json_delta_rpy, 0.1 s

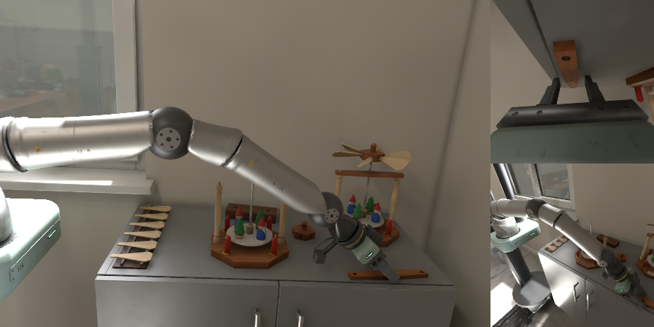R 904 82 19, 74 7 -67, -9 100 0, 46. Camera 522 -693 492, 5 96 -29, 100 -4 5

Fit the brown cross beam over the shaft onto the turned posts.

{"arm": {"grip": 0.06}}
